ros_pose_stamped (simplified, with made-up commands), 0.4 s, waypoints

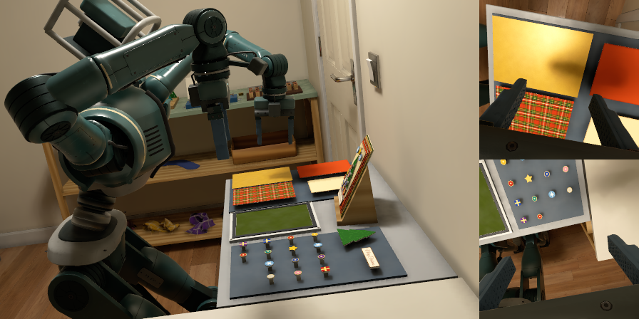R 319 -360 277, 0 0 -100, 0 -100 0, 110. L 425 156 123, -12 0 -99, 99 -6 -12, 75. Base. Camera 388 -1293 535, -5 95 -30, 99 0 -15
right_pose: {position: {x: 0.3186, y: -0.3598, z: 0.2774}, orientation: {x: -1.000, y: 0.000, z: 0.000, w: 0.000}}
right_gripper: {position: 0.1100}
left_pose: {position: {x: 0.4254, y: 0.1563, z: 0.1232}, orientation: {x: -0.727, y: -0.684, z: 0.041, w: 0.041}}
left_gripper: {position: 0.0750}
base: {forward: 0.0000, left: 0.0000, turn_left: 0.000}

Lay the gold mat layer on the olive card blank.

right_pose: {position: {x: 0.3184, y: -0.3599, z: 0.2773}, orientation: {x: -1.000, y: 0.000, z: 0.000, w: 0.000}}
left_pose: {position: {x: 0.4294, y: 0.1623, z: 0.1152}, orientation: {x: -0.707, y: -0.705, z: 0.043, w: 0.040}}
base: {forward: -0.0001, left: 0.0008, turn_left: -0.001}
